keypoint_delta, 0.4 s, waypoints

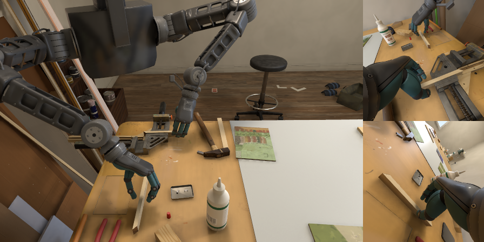R -137 573 461, 1 92 -38, 100 0 1, 31, tips 15 23 124, 21 69 126, 4 70 125, -12 70 122. L -47 570 776, -34 93 14, 2 -15 99, 31, tips 15 -23 124, 21 -70 125, 4 -70 125, -12 -70 122. Camera 1520, -2 56 82, 100 4 0

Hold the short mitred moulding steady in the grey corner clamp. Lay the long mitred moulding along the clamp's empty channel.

R497529493513498498487498497t500505500i500491500m500492500r500492500 L500515501500502486500498513t500493500i500508500m500508500r500508500
